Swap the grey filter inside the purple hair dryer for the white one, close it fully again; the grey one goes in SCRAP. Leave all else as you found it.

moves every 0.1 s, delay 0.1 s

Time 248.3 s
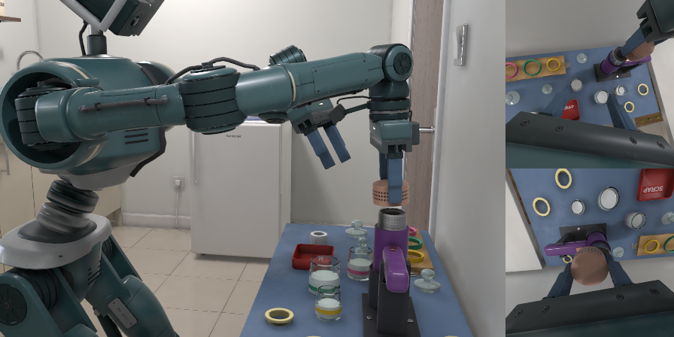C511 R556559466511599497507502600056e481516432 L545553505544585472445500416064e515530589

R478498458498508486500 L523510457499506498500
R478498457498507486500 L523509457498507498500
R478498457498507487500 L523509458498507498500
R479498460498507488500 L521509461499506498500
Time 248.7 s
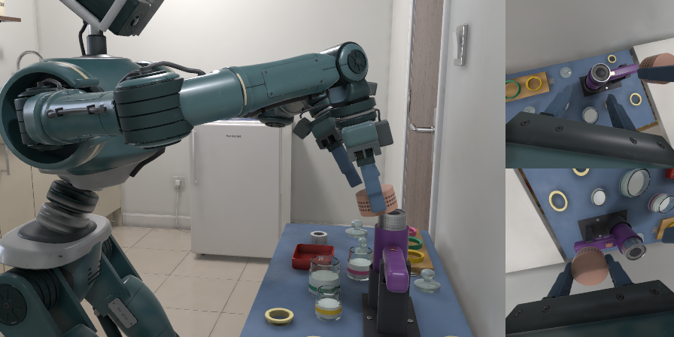C511 R546558447532594491519502598056e463518412 L555558487542584466438500422064e514531573

R484498470498506490500 L516507469499505499500
R489498480499504493500 L511504479499503499500
R495499491 L506501490
R498500497
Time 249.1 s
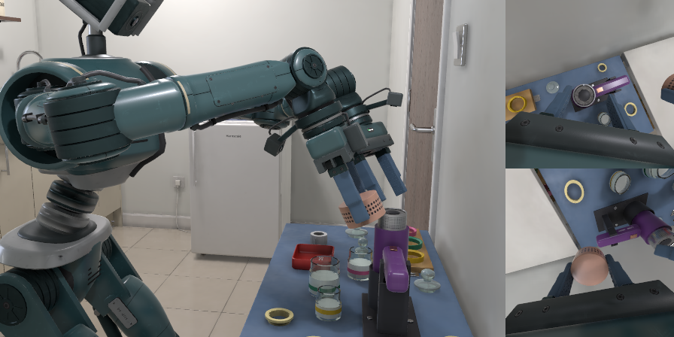C511 R539558436543589487527501596056e452520405 L562561475541583463433500426064e511530563

hold
hold
hold
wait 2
L503504504500501500492
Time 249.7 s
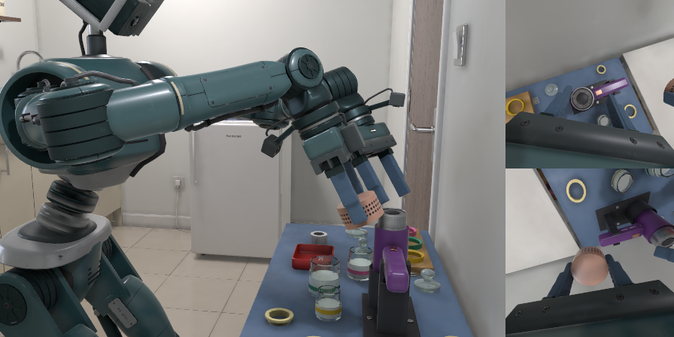C511 R539558436543589487527501596056e452520405 L562561475542583463433500426064e511530563

L505509507
L504516505
L502520502
L500519500
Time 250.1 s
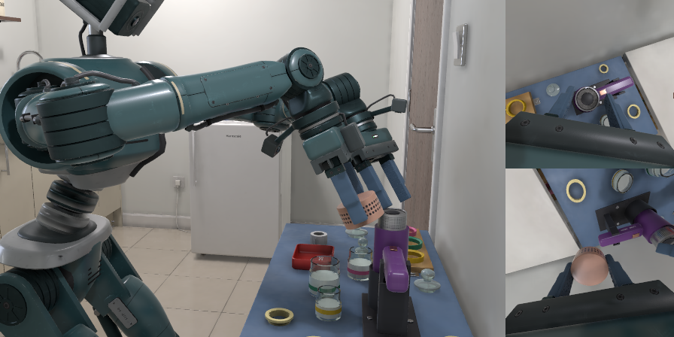C511 R539558436543589487527502596056e452520405 L563566477541583462433500426056e512533565

L500515500
L500508500
hold
hold
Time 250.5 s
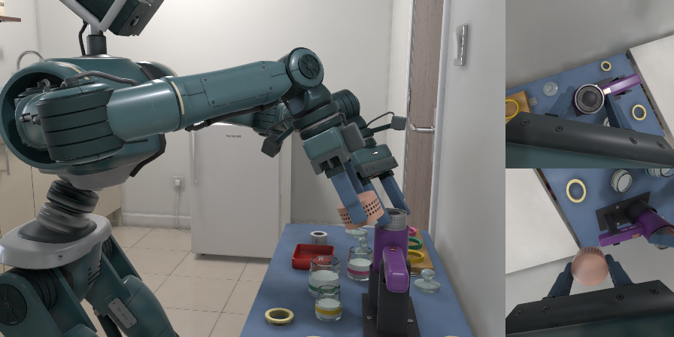C511 R539558436543589487527502596056e452520405 L563571477542583462433500426056e512536565

hold
L500500500500500500497
hold
L500500500500500500497
hold
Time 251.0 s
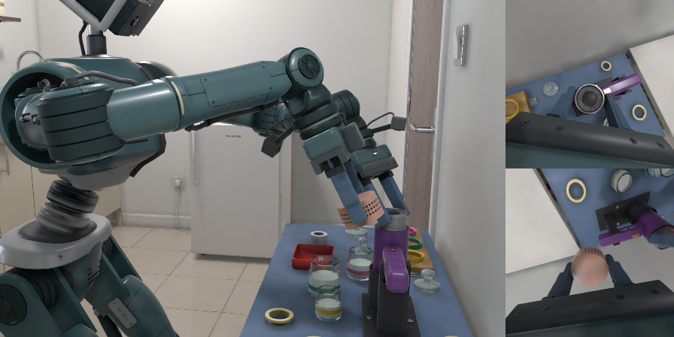C511 R539558436543589487527502596056e452520405 L563571477542583463433500426050e512536565

L500500500500500500497
hold
L500500500500500500497
hold
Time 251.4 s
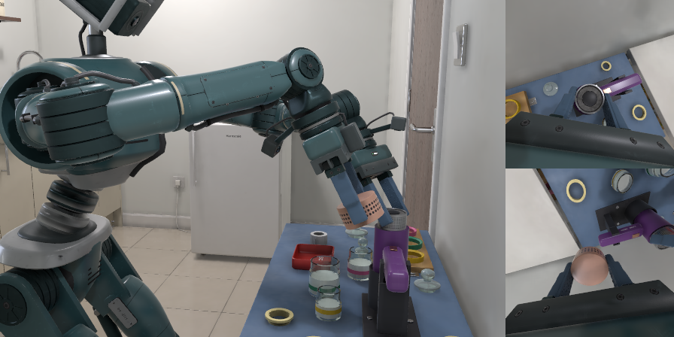C511 R539558436543589487527502596056e452520405 L563571477542583463433500426046e512536565

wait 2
L500496500
L500487500
L498478501
L495473503
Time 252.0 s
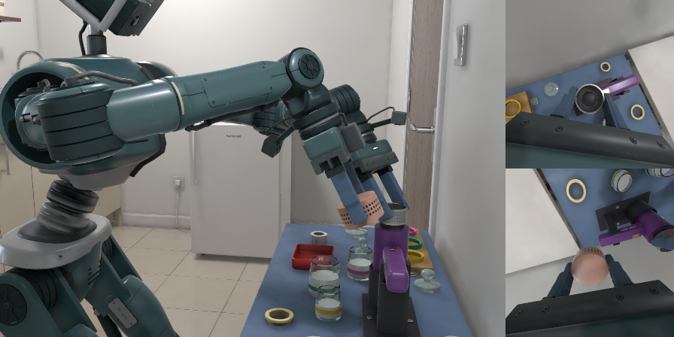C511 R539558436543589487527501596056e452520405 L563566477541583462433500426046e512533565

L484478510
L468488519
L459501525
L456510526
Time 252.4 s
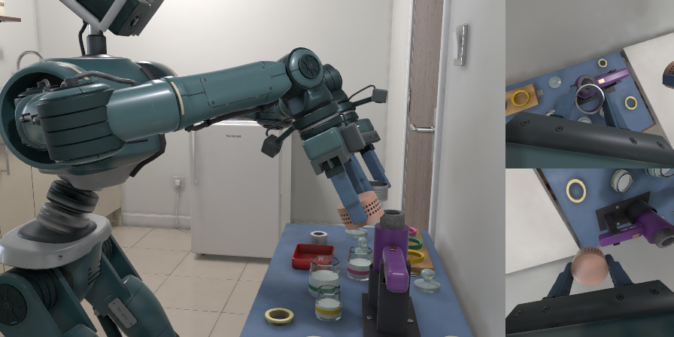C511 R539558436543589487527501596056e452520405 L551560484542583462433500426046e514532576

L458518525
L462527522
L466535520500500501500
L469540518
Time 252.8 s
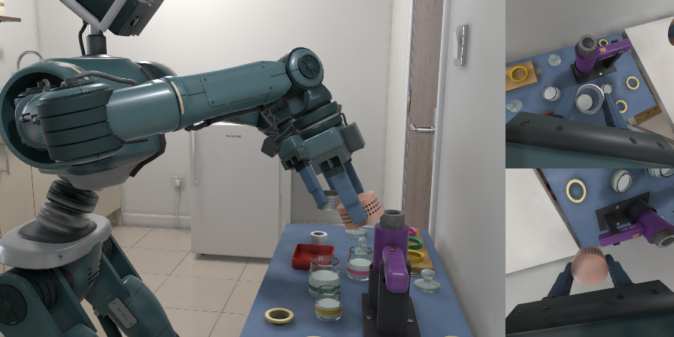C511 R539558436543589487527501596056e452520405 L535570494542583462433500426046e514540587

L470542517
L471542516
L475543514
L481545511
